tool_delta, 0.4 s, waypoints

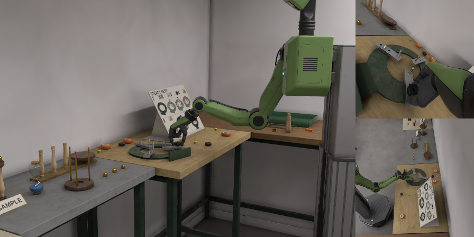R 3 498 2011, 0 100 0, -97 0 25, 16, tips 13 26 125, 17 69 125, 6 44 69, -10 42 61. Base. Camera 537, 0 18 98, 100 -1 0

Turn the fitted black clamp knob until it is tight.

R500499500500500501507t501495500i499504500m500500500r500500499 B500500500
